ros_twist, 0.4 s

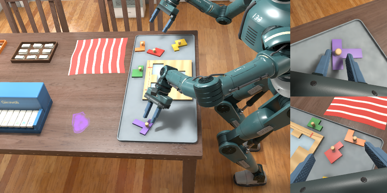R 528 -271 147, 54 43 -72, 62 -79 -1, 110. L 535 276 54, 40 52 -75, 78 -62 -1, 33. Base. Camera 393 1077 1073, 12 -67 -74, -99 -9 -8

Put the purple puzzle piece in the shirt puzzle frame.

right_twist: {linear: {x: 0.000, y: 0.000, z: 0.000}, angular: {x: 0.00, y: 0.00, z: 0.00}}
right_gripper: {position: 0.110}
left_twist: {linear: {x: 0.023, y: 0.032, z: -0.046}, angular: {x: 0.00, y: 0.00, z: 0.00}}
left_gripper: {position: 0.033}
cmd_vel: {linear: {x: 0.000, y: 0.000}, angular: {z: 0.000}}
